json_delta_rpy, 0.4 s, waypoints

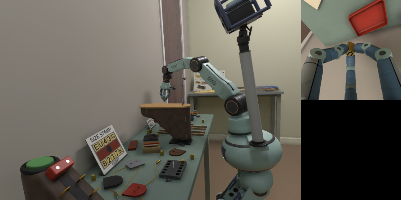R 517 -405 186, 20 -11 -97, 82 56 11, 12, tips 0 -14 146, 13 7 146, -11 6 146. Base. Camera 130 1334 485, 28 -95 -17, -96 -27 -8

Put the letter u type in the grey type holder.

{"arm": {"position": {"x": -20.9, "y": 127.6, "z": 79.2}, "rotation": {"roll": 0.3, "pitch": 1.2, "yaw": 8.7}, "grip": 0.00, "thumb": {"thumb_x": 0.0, "thumb_y": 9.2, "thumb_z": -4.4}, "index": {"index_x": -12.7, "index_y": -6.5, "index_z": -7.2}, "middle": {"middle_x": 12.2, "middle_y": -6.3, "middle_z": -7.1}}, "base": {"forward": -0.1, "left": 0.0, "turn_left": 0.0}}
